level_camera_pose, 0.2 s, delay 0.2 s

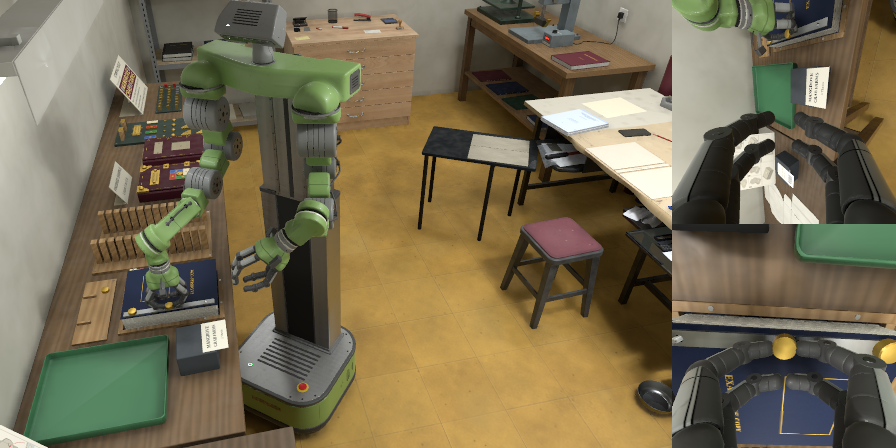R -525 1162 1206, -2 100 5, -96 0 -30, 19, tips 19 -16 131, 18 18 131, -18 9 127, -18 -9 127. L -252 930 1050, -73 67 -13, 66 75 12, 20, tips 18 18 147, 18 -18 146, -18 -18 146, -18 18 147. Base. Camera 1208, -1 58 81, 100 1 0
R369791551498600505404500470019t500500500i500500500m500500500r500500500 L437732512427567487566575512020t500500500i500500500m500500500r500500500 B500500500

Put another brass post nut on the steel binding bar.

R372790551502600505404500527004t500505497i500490494m500501500 L437732513427567487566574512020i500501501m500501501
